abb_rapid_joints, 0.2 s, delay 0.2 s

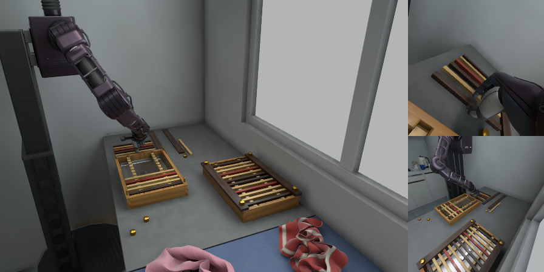R joints 21 50 -76 95 86 -23 -64, 290 -105 28, 1 11 -99, 15 98 11, 10, tips 13 23 104, 13 55 105, 5 36 62, -8 33 55, -18 33 50. Torso joints 851. Base. Camera -52 -1330 614, 47 80 -38, 86 -51 -1
MoveAbsJ [21.2,49.7,-76.4,94.8,86.2,-23.4,-64.0], vmax, fine, tool0;
g_MoveTo 9.9;
Set_thumb [13.0,23.4,104.4];
Set_index [12.8,55.2,105.2];
Set_middle [5.2,36.4,62.4];
Set_ring [-8.1,33.3,55.1];
Set_little [-18.0,32.7,50.0];
Set_torso [850.5];
Set_base [0.0,0.0,0.0];

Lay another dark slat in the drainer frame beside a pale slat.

MoveAbsJ [22.0,48.3,-78.2,92.1,89.2,-22.0,-67.2], vmax, fine, tool0;
g_MoveTo 9.6;
Set_thumb [12.9,23.2,104.4];
Set_index [12.7,54.6,105.2];
Set_middle [4.7,36.8,61.8];
Set_ring [-8.2,33.4,54.7];
Set_little [-17.5,32.8,49.4];
Set_torso [849.1];
